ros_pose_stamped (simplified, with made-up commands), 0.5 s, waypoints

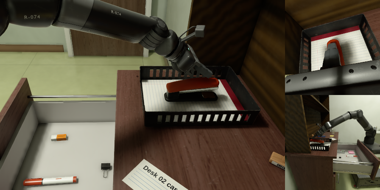R 905 222 336, 81 -13 -58, -15 -99 0, 0. Camera 550 -349 720, 20 77 -60, 97 -22 4
pose: {position: {x: 0.9045, y: 0.2224, z: 0.3362}, orientation: {x: 0.886, y: -0.067, z: 0.458, w: 0.037}}
gripper: {position: 0.0000}

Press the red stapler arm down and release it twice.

pose: {position: {x: 0.9046, y: 0.2224, z: 0.3143}, orientation: {x: 0.886, y: -0.067, z: 0.458, w: 0.036}}
gripper: {position: 0.0003}
